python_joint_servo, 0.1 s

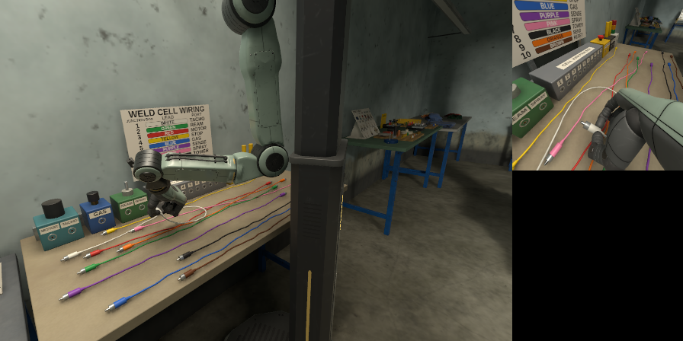R joints -40 -12 112 -35 -106 149, 402 80 65, 49 7 -87, -25 -94 -21, 0, tips 22 41 128, 25 67 131, 8 54 76, -14 51 68. Torso joints 774. Base. Camera -198 664 458, 36 -88 -30, -93 -37 -3
arm.servo_j([-0.697, -0.218, 1.955, -0.613, -1.853, 2.592])
arm.gripper.move(0.000)
arm.move_thumb(0.022, 0.041, 0.128)
arm.move_index(0.025, 0.067, 0.131)
arm.move_middle(0.008, 0.054, 0.076)
arm.move_ring(-0.014, 0.051, 0.068)
torso.move(0.774)
base.move(0.000, 0.000, 0.000)

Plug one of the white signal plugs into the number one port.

arm.servo_j([-0.629, -0.222, 1.970, -0.581, -1.832, 2.542])
arm.move_thumb(0.025, 0.057, 0.120)
arm.move_index(0.028, 0.052, 0.122)
arm.move_ring(-0.014, 0.051, 0.067)
